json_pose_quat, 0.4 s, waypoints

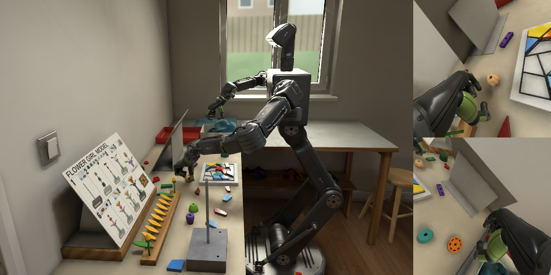R 396 -298 966, 1 0 -100, 95 32 1, 21, tips 16 21 107, 17 72 108, 6 43 74, -10 40 66, -22 39 60. L 493 222 810, 0 0 -100, -72 69 0, 17, tips 17 -25 106, 17 -69 108, 6 -44 74, -10 -40 66, -21 -39 59. Base. Camera 249 1473 1438, 11 -94 -31, -99 -11 -2
{"right": {"position": [0.396, -0.298, 0.966], "rotation": [0.002, 0.584, 0.812, 0.003], "gripper": 0.021, "thumb": [0.016, 0.021, 0.107], "index": [0.017, 0.072, 0.108], "middle": [0.006, 0.043, 0.074], "ring": [-0.010, 0.040, 0.066], "little": [-0.022, 0.039, 0.060]}, "left": {"position": [0.493, 0.222, 0.810], "rotation": [0.002, 0.392, -0.920, 0.001], "gripper": 0.017, "thumb": [0.017, -0.025, 0.106], "index": [0.017, -0.069, 0.108], "middle": [0.006, -0.044, 0.074], "ring": [-0.010, -0.040, 0.066], "little": [-0.021, -0.039, 0.059]}, "base": [0.000, 0.000, 0.000]}

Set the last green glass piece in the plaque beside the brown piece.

{"right": {"position": [0.396, -0.299, 0.966], "gripper": 0.022, "thumb": [0.017, 0.021, 0.107], "ring": [-0.010, 0.040, 0.065], "little": [-0.021, 0.039, 0.059]}, "left": {"position": [0.602, 0.233, 0.801], "rotation": [0.000, 0.188, -0.982, 0.002], "thumb": [0.016, -0.024, 0.107], "middle": [0.006, -0.043, 0.074], "ring": [-0.010, -0.040, 0.065]}}
